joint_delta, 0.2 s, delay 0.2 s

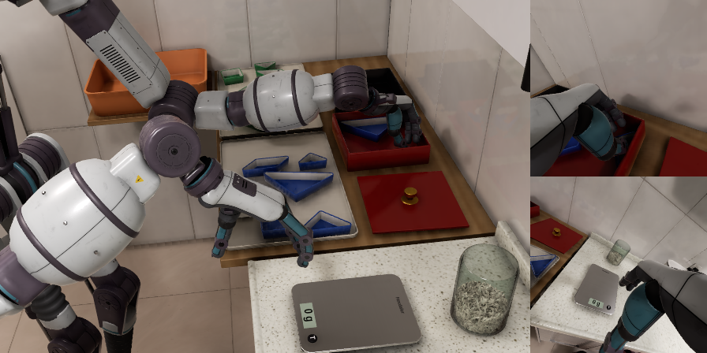R joints 34 35 -35 121 29 -85 31, 597 -121 204, 0 0 -100, 97 26 0, 119, tips 21 -14 152, 30 130 154, 6 130 155. L joints 25 14 10 82 -21 -67 72, 745 531 51, 37 0 -93, -26 -96 -11, 22, tips 20 -33 153, 34 -76 155, 9 -76 155. Torso joints 568. Base. Camera 899 -774 864, -32 75 -58, 93 36 -6

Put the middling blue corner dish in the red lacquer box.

R499500500499500501500500t500500500i500500500 L506496499533492457492494t501494500i500500500m500500500 B500500500
